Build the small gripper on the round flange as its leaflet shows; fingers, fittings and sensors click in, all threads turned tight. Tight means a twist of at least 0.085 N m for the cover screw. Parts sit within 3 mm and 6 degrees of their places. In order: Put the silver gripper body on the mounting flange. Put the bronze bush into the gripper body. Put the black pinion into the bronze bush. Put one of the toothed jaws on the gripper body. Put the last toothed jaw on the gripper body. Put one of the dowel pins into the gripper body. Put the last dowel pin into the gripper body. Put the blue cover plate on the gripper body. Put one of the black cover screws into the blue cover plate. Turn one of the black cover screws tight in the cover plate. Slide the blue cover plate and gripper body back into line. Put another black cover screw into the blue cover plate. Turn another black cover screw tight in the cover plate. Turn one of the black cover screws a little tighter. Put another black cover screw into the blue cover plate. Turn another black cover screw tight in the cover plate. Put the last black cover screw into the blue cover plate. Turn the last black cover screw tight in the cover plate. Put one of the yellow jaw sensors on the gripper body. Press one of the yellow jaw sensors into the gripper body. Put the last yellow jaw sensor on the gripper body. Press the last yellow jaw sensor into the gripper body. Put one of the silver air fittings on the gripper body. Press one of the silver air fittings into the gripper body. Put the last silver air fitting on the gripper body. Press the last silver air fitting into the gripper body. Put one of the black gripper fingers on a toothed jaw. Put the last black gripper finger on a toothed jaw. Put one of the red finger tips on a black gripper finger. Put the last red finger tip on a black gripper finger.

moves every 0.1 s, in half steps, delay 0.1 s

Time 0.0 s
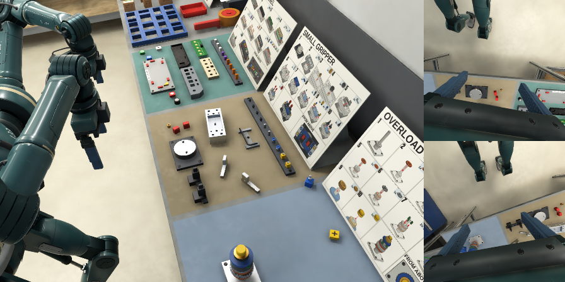C544 R422655411500600500485500599110e413614337 L400672487499600500486500599110e337621528

hold
R500494500 L500494500
R500480500e500482500 L500480500e500482500
R500464500e500464500 L500464500e500464500
R500452500e500454500 L500452500e500454500
R500448500e499454501 L500448500e499454499
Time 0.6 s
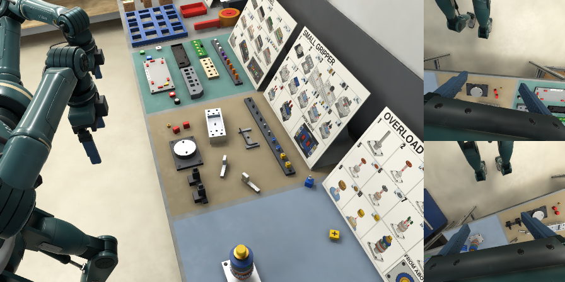C544 R422648411500600500485500599110e413608337 L400665487500600500486500599110e337614528

R500452500e499456501 L500452500e499456499
R500462500e500460500 L500460500e500458500
R500474500e503462497 L500472500e500462503
R500488500
hold
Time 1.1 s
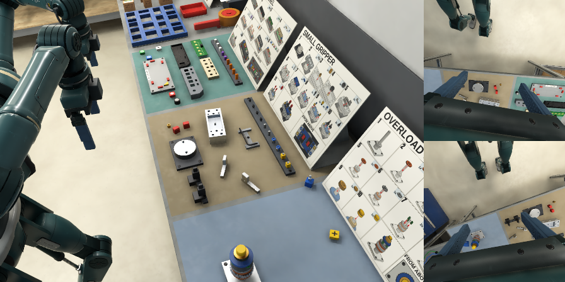C544 R422639411500600500485500599110e413598337 L400656487500600500486500599110e337605528

hold
hold
hold
B501500500
B507497502
B518493506
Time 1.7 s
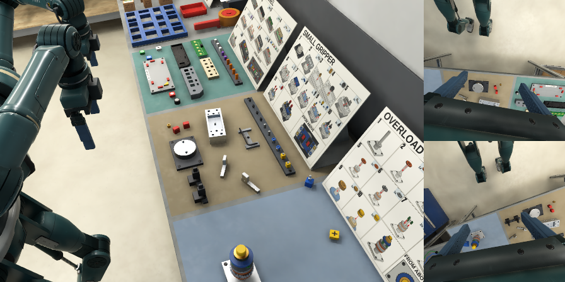C544 R422639411500600500485500599110e414599337 L400656487500600500486500599110e338605528

B530489510
B541485513
B550482516
B557480519
B561479520
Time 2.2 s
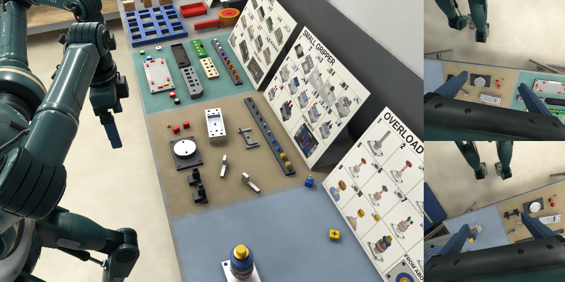C544 R443639411500600500481500598110e440599337 L417656485500600500481500598110e355605523

B561478520
B560478519
B555480518
B549483516
B540486513
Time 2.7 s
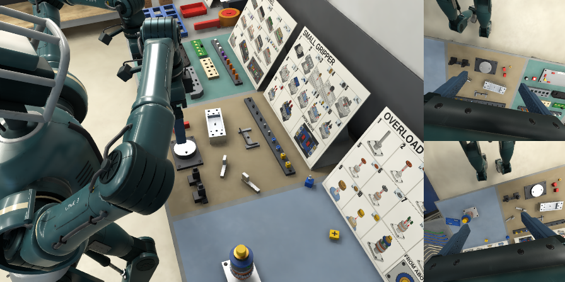C544 R475640412499600500474500597110e477599338 L444656485499600500474500597110e379605518

B530489510
B517493506
hold
hold
hold
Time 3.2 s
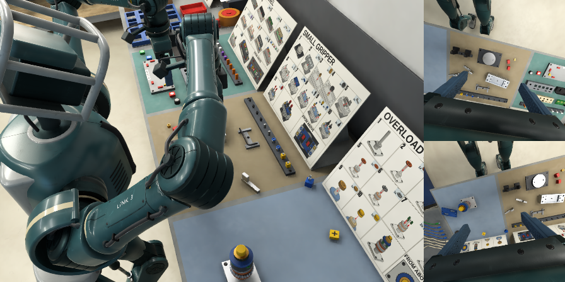C544 R486640414499600500471500596110e487599339 L453656485499600500472500596110e385605517

hold
hold
hold
hold
hold
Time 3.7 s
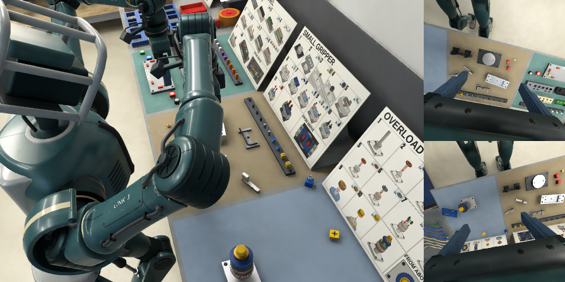C544 R486639414500600500471500596110e487599339 L453656485500600500472500596110e385605517

L500500503500498500500
L501500510499494499500
L500500518497488497500
L499500525498482494500e480514504
L498500534498476494500e474518507
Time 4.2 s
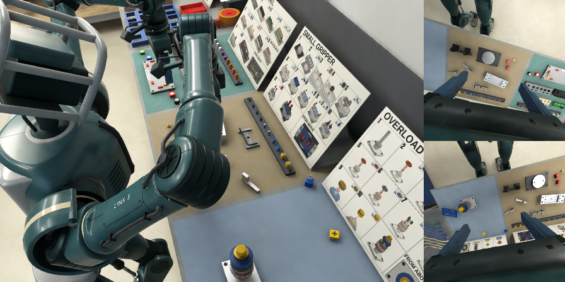C544 R486640414500600500471500596110e487599339 L453656489502600498464502593110e383607518

L496502541495470494500e471524510
L496506547492466494500e468532512
L496510552491462492500e468540512
L495514555489460494500e469546514
L495520555489458494500e474550515
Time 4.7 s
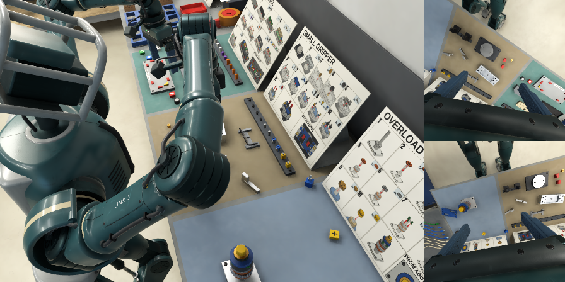C544 R486640414500600500471500596110e487599339 L452658501510599492437512577110e375617522

L497528551488456495500e478556517
L500536548485456498500
L505542544483458499500e492564518
L509548540482460500500e500568518
L514554531483462502500e510568518
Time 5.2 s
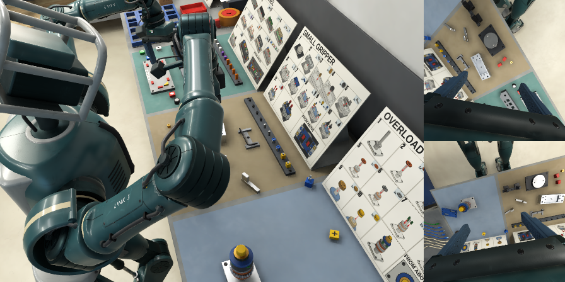C544 R486639414500600500471500596110e487599339 L453667514517597483413523544110e371633526

L521556521484466506500e522566518
L529558512487468509500e534564520
L535558503488470511500
L543554497491474511500e547550514
Re501498499 L545550490495478512500e556542512
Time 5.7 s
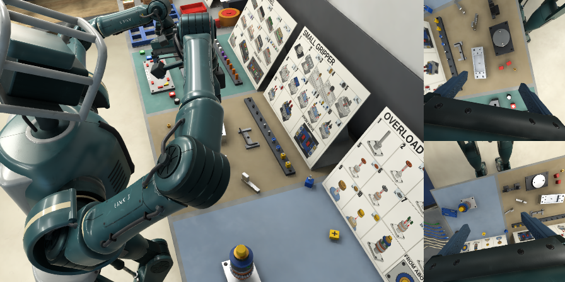C544 R486639414500600500471500596110e487598339 L461682516515596475403519515110e380649531

L546546486498480513500e559532509
L548538484503482513500e560522508
L548534484506484513500e563510505
L546524486508486512500e561504502
L542518487511488512500e557496500
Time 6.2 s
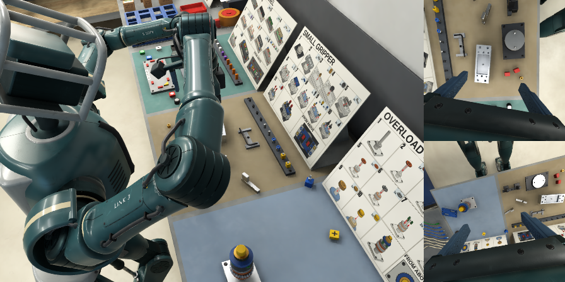C544 R486639414500600500471500596110e487599339 L473692512507598480400507499110e397654532

L538516488514488509500e550490499
L533510492517490507500e548484497
L530506495515492505500e544486495
L526502499515492505500e534486496
L521502500512492505500e531486496
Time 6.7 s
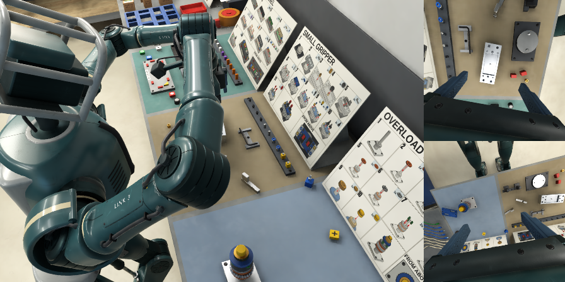C544 R486639414500600500471500596110e487599339 L481694510502600492400501492110e407652531

L516500499511494503500e524488497
L513498499508496500500e516492497
L508498500506496500500e509494498
hold
hold
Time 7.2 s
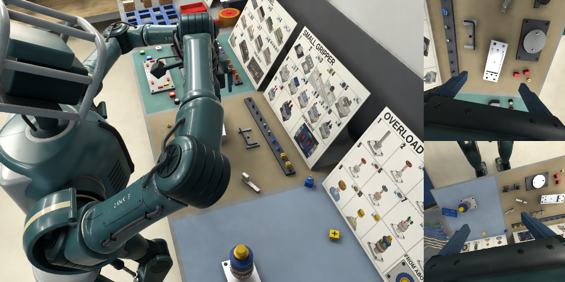C544 R486639414500600500471500596110e487598339 L485694511500600500401500487110e413649530

hold
hold
L500532500500502500462
L500562500
L499570501
L499558501
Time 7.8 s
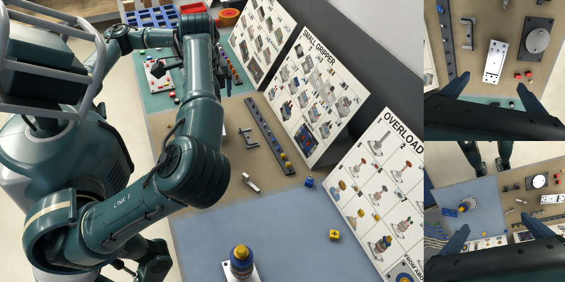C544 R486640414500600500471500596110e487598339 L485703510500600500401500487092e413652530

L500536500
hold
hold
hold
hold
L499520499
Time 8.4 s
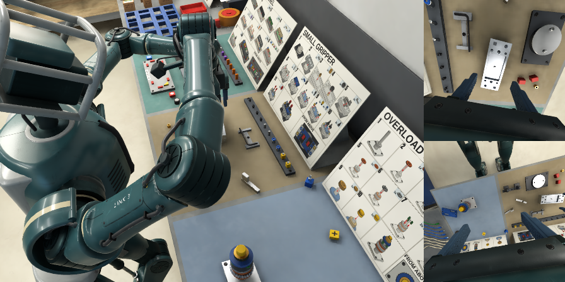C544 R486639414500600500471500596110e487598339 L485709511500600500401500487072e412653530

L499540496
L499554496
L500556497
L499556499
L499552499e509508498
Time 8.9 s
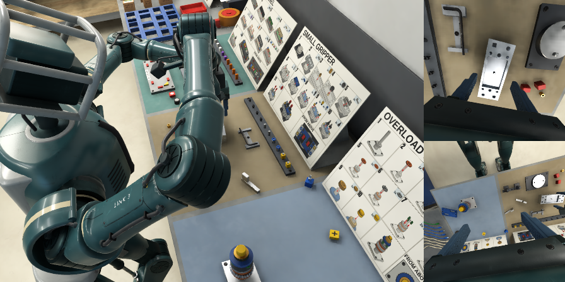C544 R486639414500600500471500596110e487598339 L485722510500600500401500487072e413657530

L499546499
L500534500501500499500
L500522500
hold
hold
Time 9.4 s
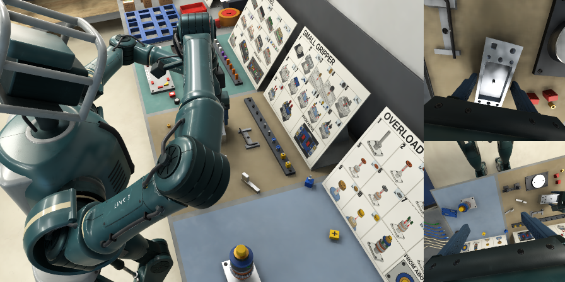C544 R486639414500600500471500596110e487599339 L484730509500600500401500487072e414659530

L500500500500500500460
L500500500500500500460
L500500500500500500460
L499500499500500503460
L499500499500500503490
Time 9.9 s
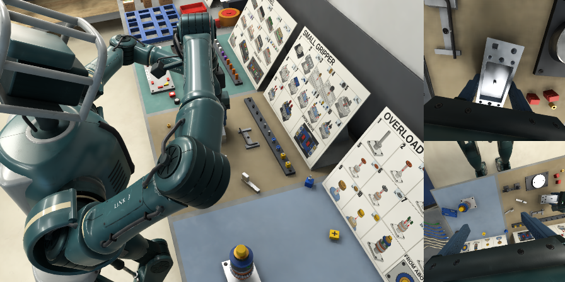C544 R486640414500600500471500596110e487599339 L485729509500600500401500487058e414659530

L499500499500500500490
L499500499500500500490
hold
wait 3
L499482499
L499464499
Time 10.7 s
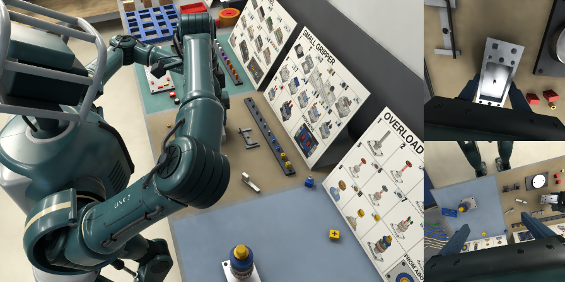C544 R486640414500600500471500596110e487599339 L484729509499600500401499487058e414659530

L503450500
L501444499
L495438488
L486438475500496500500
L472458445500490500500
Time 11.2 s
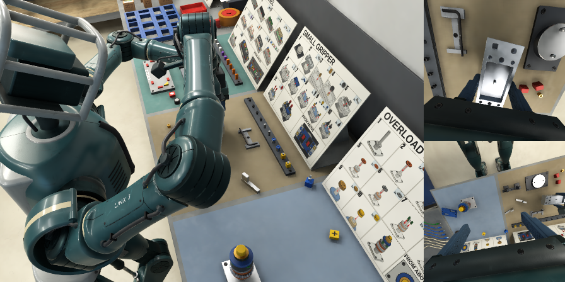C544 R486640414500600500471500596110e487599339 L484717508500600500401500487058e413656530

L459480418500486500500
L453498405500484500500
L454504410500484500500
L466516431499488499500
L480524462499494499500
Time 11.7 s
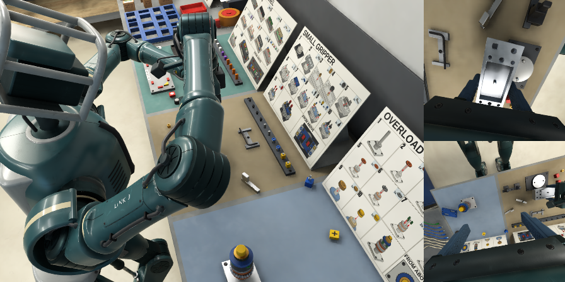C544 R486639414500600500471500596110e487599339 L473714487500600501403500474058e412655530

L491518484
hold
L501496499500500500500
hold
L496496498
L475496493
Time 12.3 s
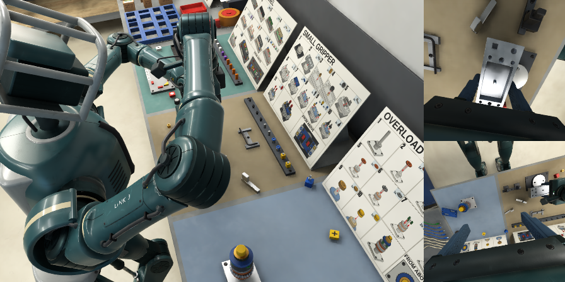C544 R486640414500600500471500596110e487599339 L471718484500600500404500472058e412657530

L453498486
L444498483
L450498486
L471504491
L489512497500500500500
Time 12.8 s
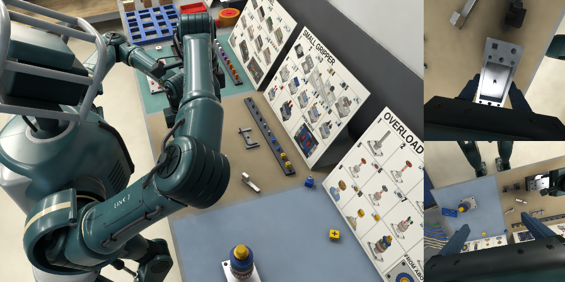C544 R486639414500600500471500596110e487599339 L460718480500600500404500473058e405657531

L499514499
L500512500
L501508499
hold
hold
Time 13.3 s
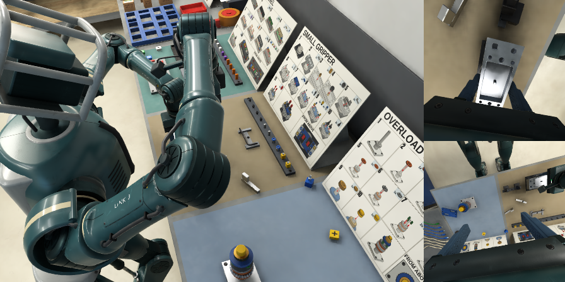C544 R486639414500600500471500596110e487599339 L459722480500600500404500473058e405658531

L500502500500500500510
L500502500500500500505
L500502500500500500500
hold
L500490500e497492503
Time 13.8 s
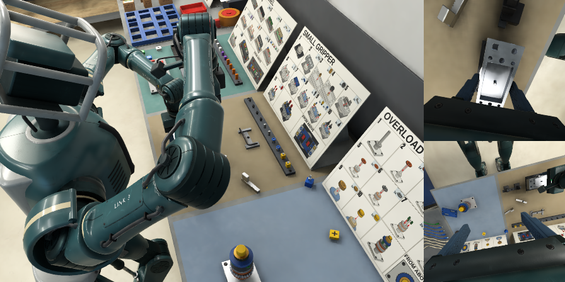C544 R486640414500600500471500596110e487599339 L459722480500600500404500473063e405658531

L499474499e497486503
L494458511500504500500e484480503
L484452530500510500500
L471462555500518500463
L457482578499526501500
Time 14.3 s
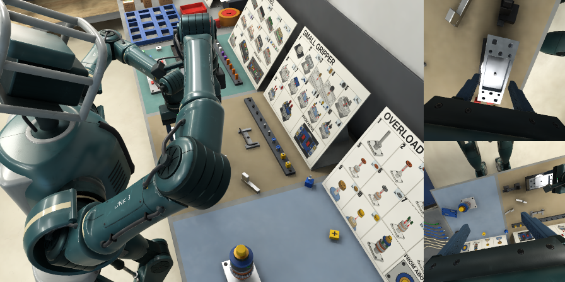C544 R486640414500600500471500596110e487599339 L457713484501600500403501478063e397653532

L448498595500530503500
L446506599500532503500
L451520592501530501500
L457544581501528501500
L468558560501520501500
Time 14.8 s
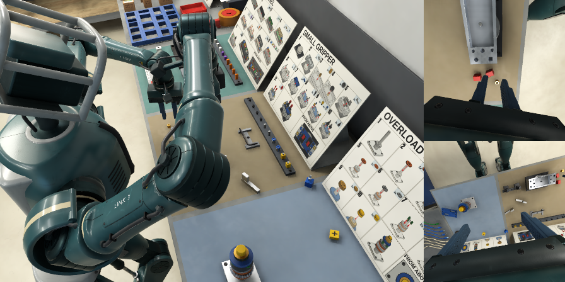C544 R486639414500600500471500596110e487599339 L445715508500600500400500504026e372649529

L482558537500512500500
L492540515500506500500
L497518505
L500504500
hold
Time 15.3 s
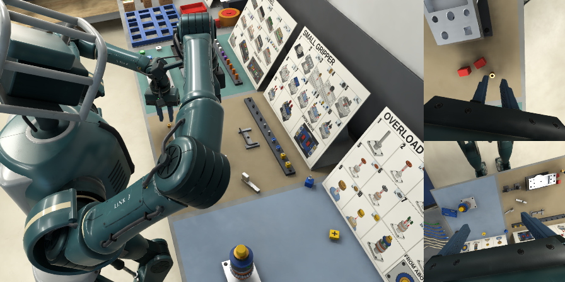C544 R486640414500600500471500596110e487599339 L441726515500600500401500512026e371649528

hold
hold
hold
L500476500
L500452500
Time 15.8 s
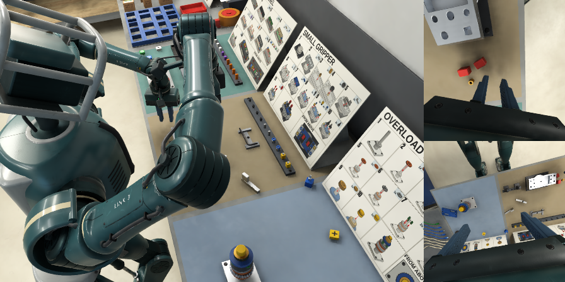C544 R486640414500600500471500596110e487599339 L441725515499600500401499512026e370648528

L500428500
L501418499
L500430500
L499452499
L500474500
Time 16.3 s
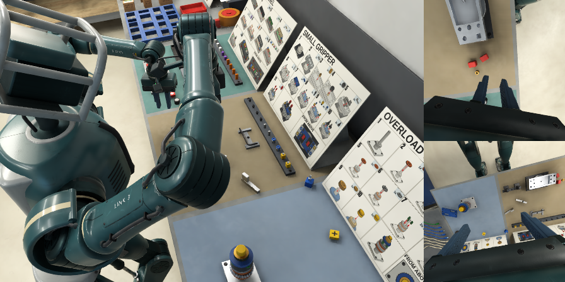C544 R486640414500600500471500596110e487599339 L441707515500600500401500512026e367647527

L500492500
hold
hold
hold
L517522507
L534546518
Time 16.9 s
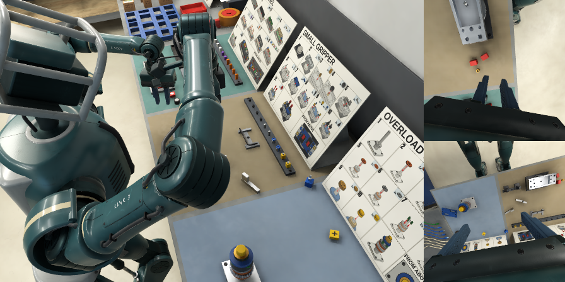C544 R486639414500600500471500596110e487599339 L441706515500600500401500512026e369648527

L551570527
L555578529
L546570521
L529552514
L512528508
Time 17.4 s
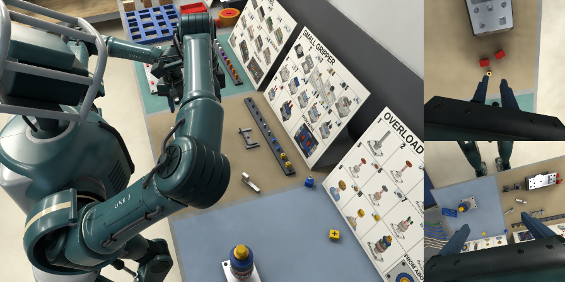C544 R486640414500600500471500596110e487599339 L453723521499600500401499512026e382652531

hold
L500500500
hold
L500502500
L501516499
L501530499501500499500
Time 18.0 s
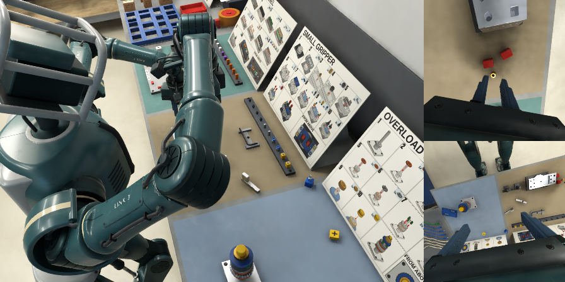C544 R486639414500600500471500596110e487599339 L454726521500600500401500512026e383652531

L501534501
L500530500
L500518500
L500508500
L500502500
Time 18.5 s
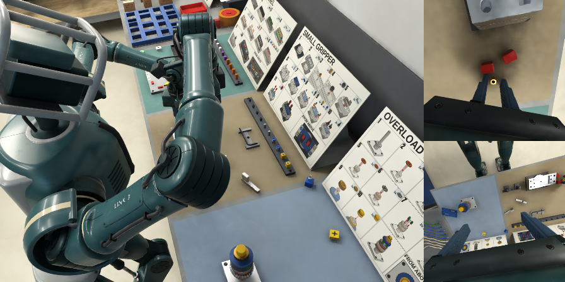C544 R486639414500600500471500596110e487599339 L454733521500600501401500512026e384654531

L500500500
L500498500500500500474
hold
L500500500
hold
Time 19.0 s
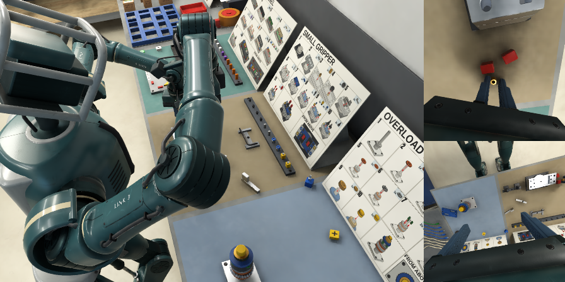C544 R486639414500600500471500596110e487599339 L454733521500600501401500512012e384654531

hold
hold
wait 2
L500484500
L500464497
L501442489500506500500
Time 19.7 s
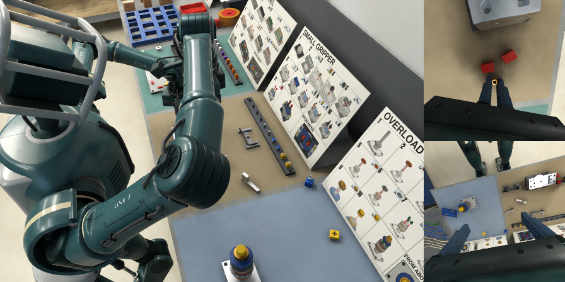C544 R486640414500600500471500596110e487599339 L454729521500600501401500512011e383653531

L503428473500514500500
L508426442499532501500
L512432414499548501500
Re501500501 L515454393499560501500e546498507
L514478383500566503500
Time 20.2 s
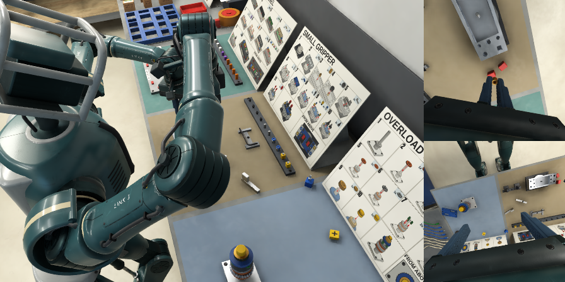C544 R486639414500600500471500596110e487599339 L456712504500600500410500544011e387652532

L513494382501568501500
L512506387499564501500
L510516421499544501500
L507524456497524500500
L501520483497510500500
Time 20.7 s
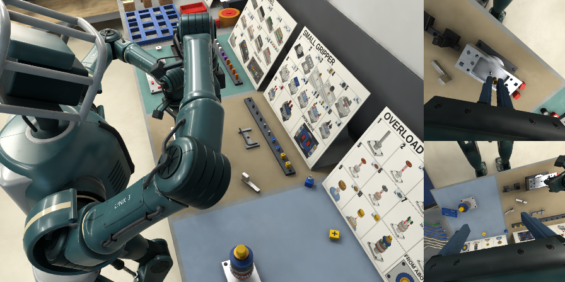C544 R486640414500600500471500596110e487599339 L459714481499600501439499579011e403654532

L499508496
hold
hold
L506502500500500497500
L508506500502500496500
L506512498
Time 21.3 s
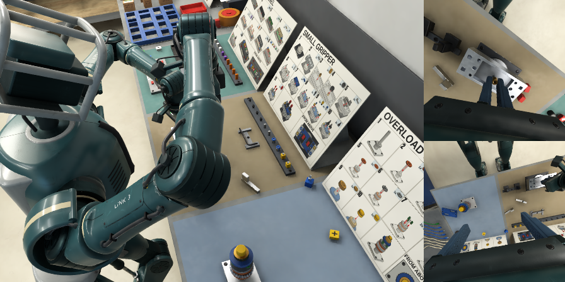C544 R486639414500600500471500596110e487599339 L460716480501600500441500581011e405656532

L501518499
L500520500
L500522500
hold
L500504500
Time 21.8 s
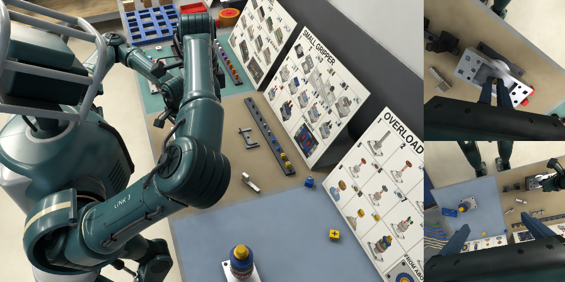C544 R486639414500600500471500596110e487599339 L460720480501600500441500581011e406657531

hold
hold
R510514475500506500460 L500504500500500500510
R519528449500512500460 L500502500500500500506
R529540424500518500460e503524422 L500488500
R534548411500520500460e498530411 L503468500
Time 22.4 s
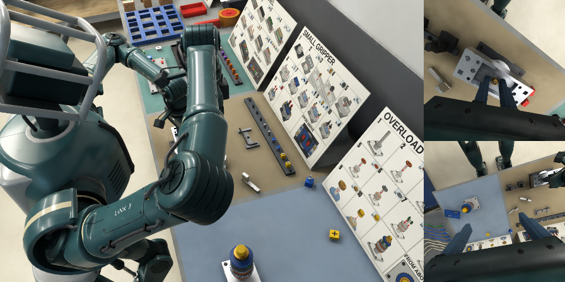C544 R490645404500600500479500598092e488602330 L460719480501600500441500581017e406657531

R535552404500522500460e496538405 L514454498e513480499
R535552404500522500460e491544406 L527450495499500501503
R535552404500522500461e485546411 L534462494
R534552403499522501500e480550414 L530480495500500503500
R534552403499524501500e474552419 L519492497
